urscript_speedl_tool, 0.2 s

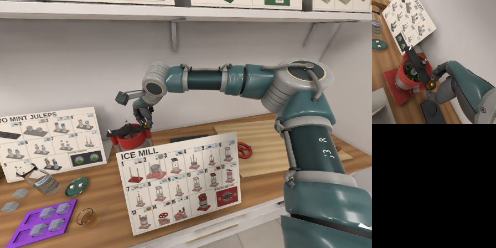R -165 305 405, 0 100 1, -75 0 67, 34, tips 15 22 124, 24 71 125, 6 71 125, -10 41 66, -21 39 59. Base. Head -14 37. Camera 570, 0 61 79, 100 0 0

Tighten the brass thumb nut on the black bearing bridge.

speedl(in_tool([0.000, 0.000, 0.000, 0.00, 0.00, 0.00]), a=5)
rq_move(185)
set_thumb([0.000, 0.015, 0.000])
set_index([0.000, -0.015, 0.000])
set_middle([0.000, -0.020, 0.000])
set_ring([0.000, 0.000, 0.000])
set_little([0.000, 0.000, 0.000])
set_base([0.000, 0.000, 0.00])
set_head([0.00, 0.00])
